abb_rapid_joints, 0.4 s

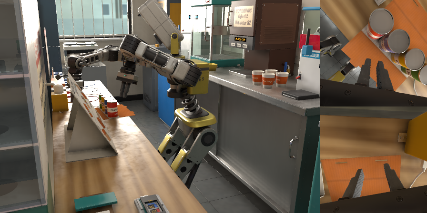R joints 102 25 -104 71 -81 81 28, 563 -140 76, 10 0 -99, 30 -95 3, 44. L joints 119 -13 -100 101 101 -84 -29, 304 -104 98, 30 14 -94, 64 -76 10, 14. Torso joints 346. Base. Camera 592 1490 505, -29 -92 -28, -95 30 -1
T_ROB_R: MoveAbsJ [101.8,24.5,-103.9,71.0,-81.0,81.1,27.7], vmax, fine, tool0;
T_ROB_R: g_MoveTo 44.3;
T_ROB_L: MoveAbsJ [118.6,-13.2,-99.8,100.5,101.3,-83.7,-28.8], vmax, fine, tool0;
T_ROB_L: g_MoveTo 14.2;
Set_torso [346.5];
Set_base [0.0,0.0,0.0];

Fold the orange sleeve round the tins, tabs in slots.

T_ROB_R: MoveAbsJ [95.5,11.6,-105.5,53.6,-81.4,80.2,30.6], vmax, fine, tool0;
T_ROB_L: MoveAbsJ [113.7,-11.1,-100.6,113.9,85.5,-66.8,-40.3], vmax, fine, tool0;
